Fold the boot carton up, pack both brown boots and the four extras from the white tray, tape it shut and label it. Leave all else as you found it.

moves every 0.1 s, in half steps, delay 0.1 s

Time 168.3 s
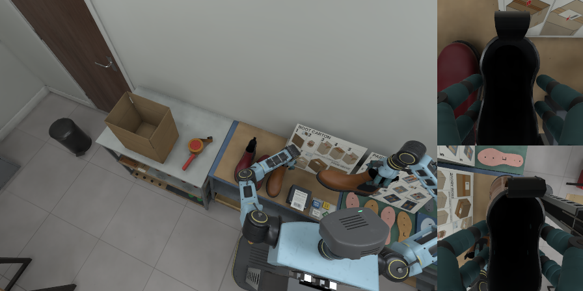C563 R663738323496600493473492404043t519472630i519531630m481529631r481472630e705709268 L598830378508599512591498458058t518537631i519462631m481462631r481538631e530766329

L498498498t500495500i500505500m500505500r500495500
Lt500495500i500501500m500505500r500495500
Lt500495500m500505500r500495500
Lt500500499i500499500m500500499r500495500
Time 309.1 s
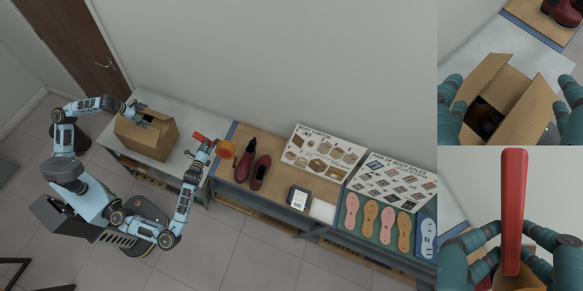C563 R485768384533511594550414492015t519486630i519517631m481516630r481485630e437793268 L393774429561578515525499403111t519564631i519437631m481437631r481563631e288760421

R552456480542506554500 L529498485
R556470478535506561500 L540498480
R560480477529504565500 L548498477502500498500
R562484475525502568500 L554498476
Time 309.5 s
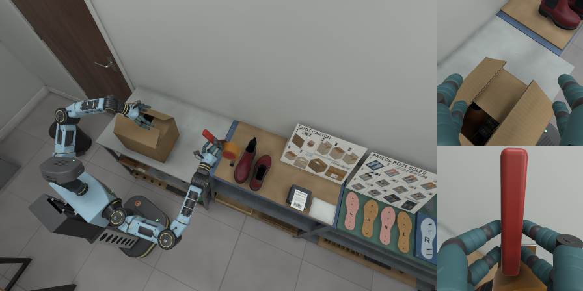C563 R494763381534501594573437474015t519486630i519517631m481516630r481485630e437793269 L398774427561578515525499403111t519564631i519437631m481437631r481563631e292759420

R562486475524502570500e507488525 L556498476
R562486477522502570500 L556498476
R564486477522502570500t500528484m500458467 L554496474
R562486477524500570500 L554496474
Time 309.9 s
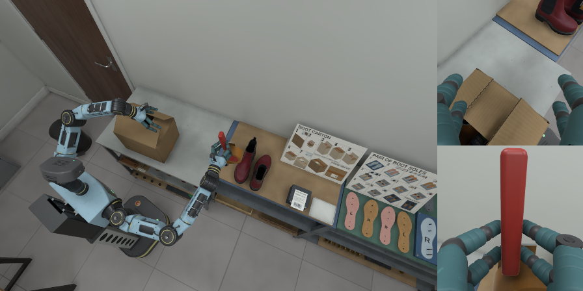C563 R505761377534503594592478467015t519486630i519517631m481516630r481485630e438792273 L409773423561577516525500403111t519564631i519437631m481437631r481563631e301758416

R562488477524500570500 L554496474e558498463
R562488475524502570500 L554498476
R562488477524502570500 L554498474502500498500
R554486478521502564500 L548498477
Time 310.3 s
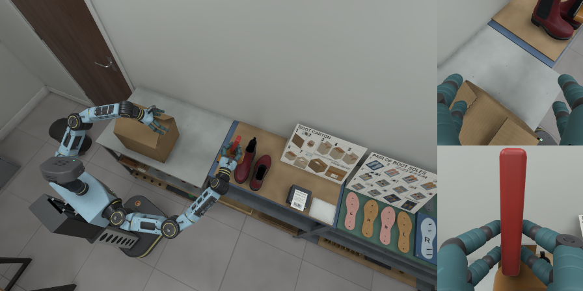C563 R519759372533504594590528468015t519486630i519517631m481516630r481485630e440788283 L420773418561577516525500403111t519564631i519437631m481437631r481563631e314758409

R544488481518502556500 L542498479
R535490486515502543500 L531498485
R523492489511502529500 L519498490
R510494495506502515500
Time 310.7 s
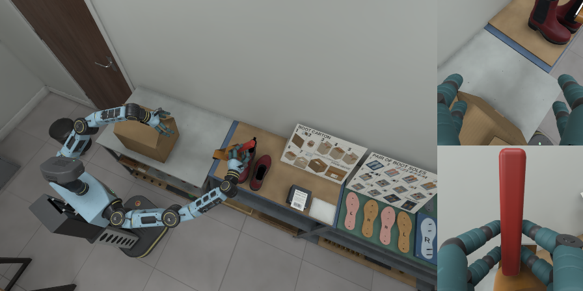C563 R526758370531504595579554471015t519486630i519517631m481516630r481485630e440784293 L427773416562577516525500403111t519564631i519437631m481437631r481563631e320759404

hold
hold
L496498496500500498500
hold
